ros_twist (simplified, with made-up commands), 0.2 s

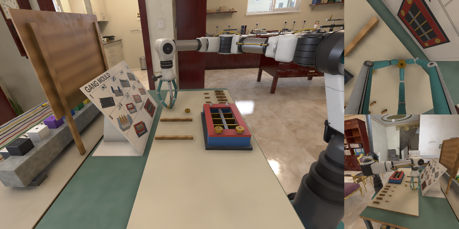R 582 -429 29, 0 0 -100, 14 -99 0, 20, tips 0 -17 198, 14 9 199, -14 9 199. Base. Camera 641 392 417, -7 -88 -47, -99 12 -6

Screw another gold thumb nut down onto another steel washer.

twist: {linear: {x: -0.020, y: 0.018, z: 0.126}, angular: {x: 0.00, y: 0.00, z: 0.77}}
gripper: {position: 0.005}
thumb: {thumb_x: 0.000, thumb_y: 0.000, thumb_z: 0.000}
index: {index_x: 0.000, index_y: 0.000, index_z: 0.000}
middle: {middle_x: 0.000, middle_y: 0.000, middle_z: 0.000}
cmd_vel: {linear: {x: 0.000, y: 0.000}, angular: {z: 0.00}}
